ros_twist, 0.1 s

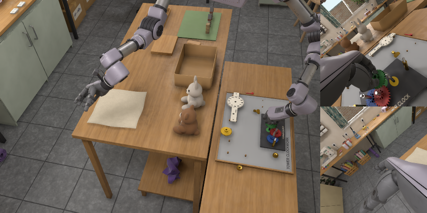R 774 -276 354, 87 -8 -49, -31 -86 -40, 96, tips 15 -12 123, 26 105 124, 5 106 125, -16 106 122, -40 102 103. L 221 411 87, -3 -2 -100, -17 98 -1, 10, tips 15 -35 124, 22 -61 125, 5 -58 124, -12 -43 56, -28 -40 51. Base. Camera 1292 546 1305, -53 -41 -74, -55 83 -6

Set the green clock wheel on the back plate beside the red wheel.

right_twist: {linear: {x: 0.000, y: 0.000, z: 0.000}, angular: {x: 0.00, y: 0.00, z: 0.00}}
right_gripper: {position: 0.096}
right_thumb: {thumb_x: 0.000, thumb_y: 0.000, thumb_z: 0.000}
right_index: {index_x: 0.000, index_y: 0.000, index_z: 0.000}
right_middle: {middle_x: 0.000, middle_y: 0.000, middle_z: 0.000}
right_ring: {ring_x: 0.000, ring_y: 0.000, ring_z: 0.000}
right_little: {little_x: 0.000, little_y: 0.000, little_z: 0.000}
left_twist: {linear: {x: 0.002, y: -0.004, z: -0.077}, angular: {x: 0.00, y: 0.00, z: 0.00}}
left_gripper: {position: 0.000}
left_thumb: {thumb_x: 0.000, thumb_y: 0.000, thumb_z: 0.000}
left_index: {index_x: 0.000, index_y: 0.000, index_z: 0.000}
left_middle: {middle_x: 0.000, middle_y: 0.000, middle_z: 0.000}
left_ring: {ring_x: 0.000, ring_y: 0.000, ring_z: 0.000}
left_little: {little_x: 0.000, little_y: 0.000, little_z: 0.000}
cmd_vel: {linear: {x: 0.000, y: 0.000}, angular: {z: 0.00}}
